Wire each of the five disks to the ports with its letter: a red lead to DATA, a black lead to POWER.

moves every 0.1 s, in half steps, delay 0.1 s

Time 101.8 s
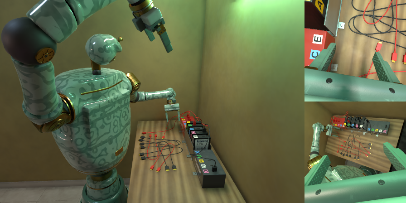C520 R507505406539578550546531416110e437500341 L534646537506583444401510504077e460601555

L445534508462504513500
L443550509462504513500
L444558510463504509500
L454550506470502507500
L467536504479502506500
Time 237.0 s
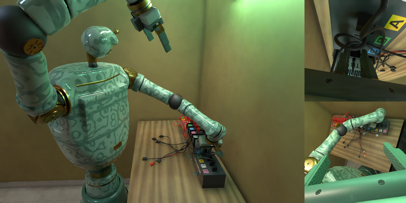C520 R506505406539578550546530416110e435495338 L570651453499587550400499499021e533587484

L499510502
L499498502
L499496502
L500494500
hold
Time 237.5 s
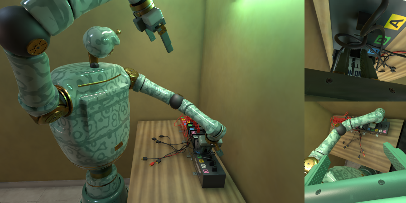C520 R507505406539578550546531416110e435495338 L570651453498588548400498499021e533587486

hold
L500498500500500500500
hold
hold
hold
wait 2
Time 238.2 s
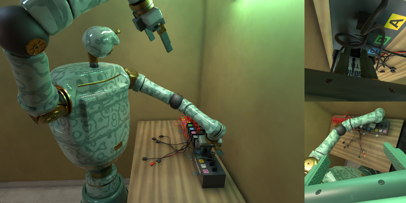C520 R507505406539578550546531416110e435495338 L570651453498588547400498499021e533587486

hold
hold
L500500500500500500511
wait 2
L498484493
R502500501501500498500 L499460483503502499500
R504498501501502496500 L499432468
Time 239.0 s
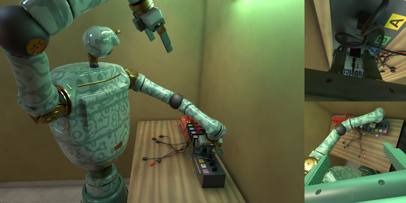C520 R507505406539578550546531416110e435495338 L571650452498588547400498499032e533586486

R508498502502504494500 L499412458500500500500
R510498503502504492500 L493422470496490499500
R511500504503504490500 L481454494490476497500
R511498506503504490500 L475482513488466498500
R511498506502504492500 L472494516486462498500
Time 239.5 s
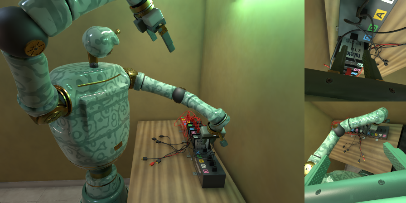C520 R509505406544575550545530416110e435495337 L569633446497589545400500492032e537576485

R510498503502504492500 L472496514486462498500
R510498501502504492500 L472496514487464496500
R508498502502502494500 L474498515487464496500
R506498502501502496500 L474498515485462493500
R503498503501502496500 L477500514487462494500
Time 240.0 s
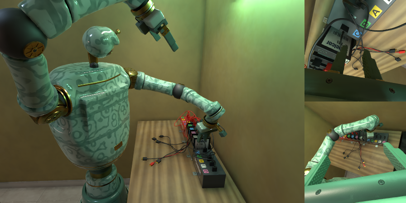C520 R512505407551570550544528415110e435496337 L562632449487594531408501460032e538574497

L477500514487464494500
R498500499 L477498514488464492500
L479498514490464491500
L479500514490464491500
L481500513490464491500
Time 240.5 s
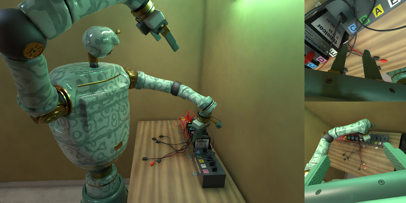C520 R513505407552569550544528415110e435496336 L556631453486598516427501432032e535574511

L481500515490462491500
L483500514492462491500
L483502514493464489500
L485504514493464487500
L487506515495464488500
